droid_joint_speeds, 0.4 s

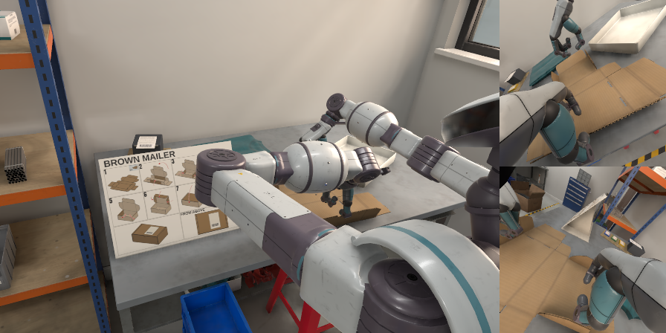R joints 105 22 -60 35 99 -89 -76, 934 -203 98, -7 0 -100, 6 100 0, 14, tips 25 34 133, 26 83 135, 9 54 92. L joints 114 17 -96 109 54 -88 98, 646 -137 71, -13 0 -99, -99 -6 13, 25, tips 24 -26 133, 25 -89 135, 9 -54 93. Torso joints 418. Base. Camera -126 542 800, 79 -35 -51, -38 -92 6

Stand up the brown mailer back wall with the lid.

[0.00, 0.00, 0.00, 0.01, 0.00, 0.00, 0.00, 0.88, 0.000, 0.000, 0.000, 0.000, 0.000, 0.000, 0.000, 0.000, 0.000, 0.07, 0.08, -0.05, 0.08, -0.11, 0.28, -0.59, 0.79, 0.000, 0.000, 0.000, 0.000, 0.000, 0.000, 0.000, 0.000, 0.000, 0.000, 0.000, 0.000, 0.000]
